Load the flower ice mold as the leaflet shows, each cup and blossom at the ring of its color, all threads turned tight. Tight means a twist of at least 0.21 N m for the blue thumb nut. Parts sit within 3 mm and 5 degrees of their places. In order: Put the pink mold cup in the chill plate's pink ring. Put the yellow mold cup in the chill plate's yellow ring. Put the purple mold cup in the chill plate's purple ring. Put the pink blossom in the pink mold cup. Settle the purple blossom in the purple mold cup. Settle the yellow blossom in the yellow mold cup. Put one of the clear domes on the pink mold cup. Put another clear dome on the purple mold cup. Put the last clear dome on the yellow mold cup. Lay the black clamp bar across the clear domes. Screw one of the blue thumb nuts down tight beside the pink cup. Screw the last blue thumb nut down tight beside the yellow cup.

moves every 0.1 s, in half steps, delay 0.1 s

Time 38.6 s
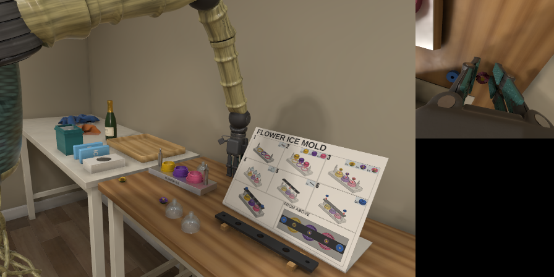C515 R530598512500600501564499577030e490439459

R436442486
R419452483
R409464479
R404474476
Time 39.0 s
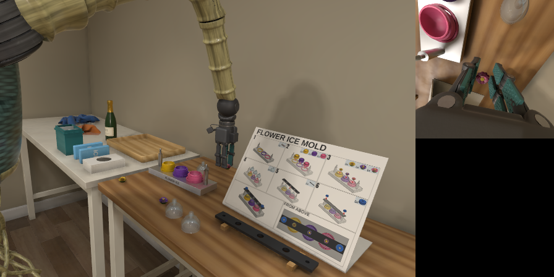C515 R514587508501600501564499577030e480425458

R406480477
R416482476
R428484476
R438490478
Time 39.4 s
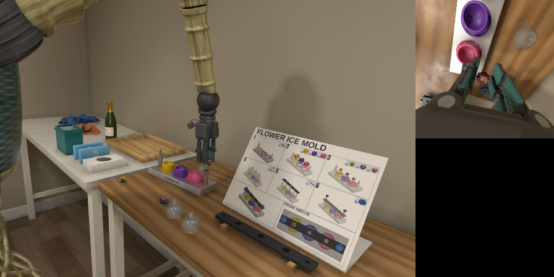C515 R496583502501600501564499577030e470416460

R448498482
R460506489499500502500
R474512493
R488514497
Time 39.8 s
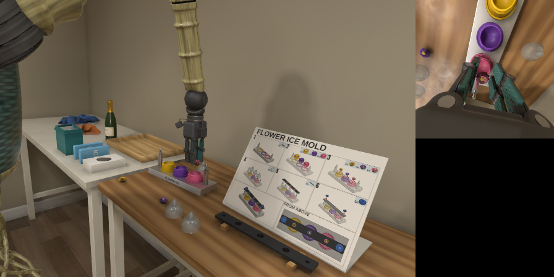C515 R488584500500600500564499577030e466414461

R496512500
hold
R500502500
hold
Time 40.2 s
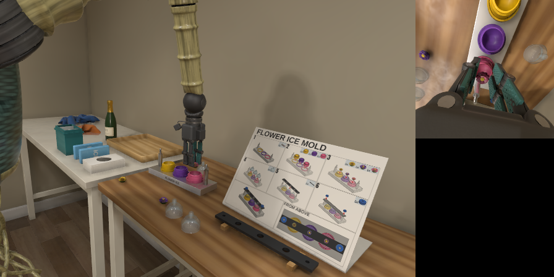C515 R487586500500600500564500577030e466415462

hold
R501510498
R502522497
R500526496
R501524498
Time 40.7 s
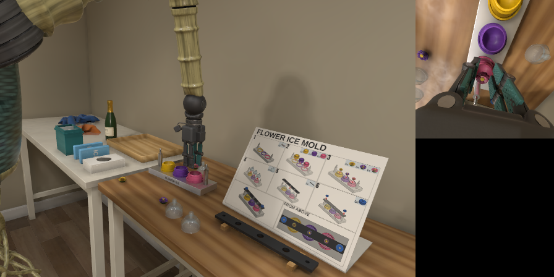C515 R487589499500600500564500577030e467419463

R500520500
R497516501
R497508501
R500504500
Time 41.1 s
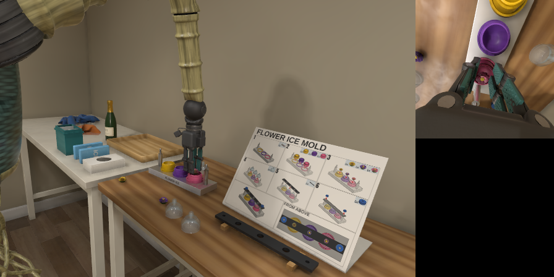C515 R487593499500600500564500577030e468421465

hold
hold
hold
R498500499500500500532
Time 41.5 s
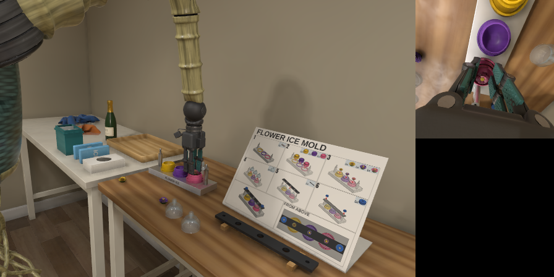C515 R487593499500600500564500577030e468422465

hold
hold
hold
hold
